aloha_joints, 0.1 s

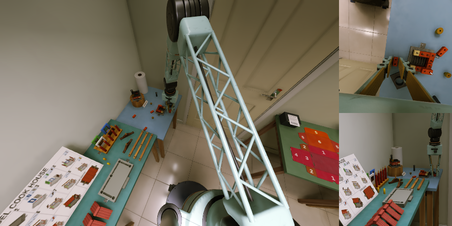R joints -36 64 97 -1 19 34, 677 465 28, 0 -1 -100, -4 100 -1, 26. Torso joints 255. Camera 47 235 944, 53 20 -82, 35 -94 0
[-0.624, 1.119, 1.692, -0.010, 0.336, 0.597, 0.15, 0.255]

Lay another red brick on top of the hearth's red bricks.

[-0.624, 1.120, 1.692, -0.009, 0.335, 0.596, 0.05, 0.255]
